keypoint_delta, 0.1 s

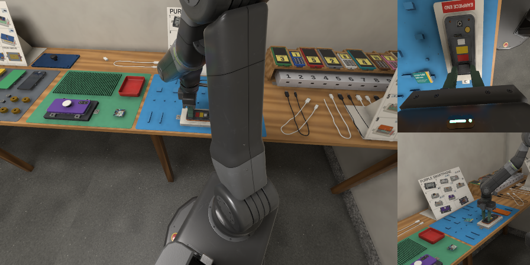R -31 553 508, 0 100 0, -7 0 -100, 29. Base. Camera 597, 0 81 58, 100 0 0

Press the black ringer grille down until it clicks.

R500499499499501483502501519 B500500500
